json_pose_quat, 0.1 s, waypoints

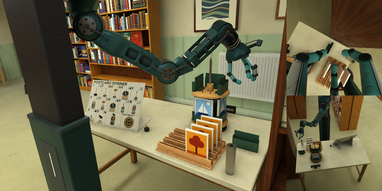R 514 -449 1077, 10 -36 -93, -100 -2 -10, 48, tips 0 -32 152, 28 16 152, -28 16 152. Base. Camera -429 -679 1333, 71 62 -32, 64 -77 -8
{"arm": {"position": [0.514, -0.449, 1.077], "rotation": [0.094, 0.694, -0.694, 0.164], "gripper": 0.048, "thumb": [0.000, -0.032, 0.152], "index": [0.028, 0.016, 0.152], "middle": [-0.028, 0.016, 0.152]}, "base": [0.000, 0.000, 0.000]}

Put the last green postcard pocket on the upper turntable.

{"arm": {"position": [0.532, -0.459, 1.025], "rotation": [0.091, 0.706, -0.693, 0.115], "middle": [-0.027, 0.016, 0.152]}, "base": [0.000, 0.000, 0.001]}
